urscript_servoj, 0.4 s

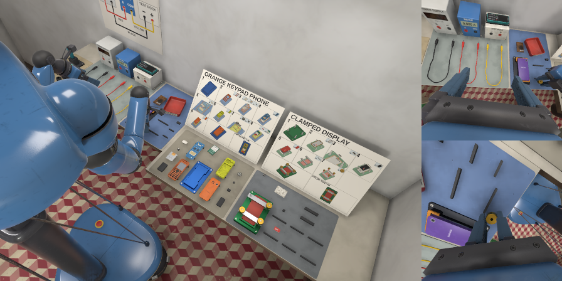R joints -33 20 79 0 -99 -94, 483 49 840, 1 0 -100, -79 -61 -1, 24. L joints 29 -5 138 22 -98 154, 452 329 1028, 64 -7 -77, -11 -99 0, 94. Torso joints 713. Base. Camera -91 -599 1879, 54 27 -80, 54 -84 8
servoj([-0.5833, 0.3549, 1.3766, -0.0047, -1.7239, -1.6486]) # right
rq_move(189) # right
servoj([0.5133, -0.0912, 2.4039, 0.3904, -1.7033, 2.6946]) # left
rq_move(0) # left
set_torso([0.713])
set_base([0.000, 0.000, 0.0000])

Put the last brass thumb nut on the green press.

servoj([-0.4122, 0.2332, 1.6870, -0.0017, -1.8956, -1.8181]) # right
rq_move(222) # right
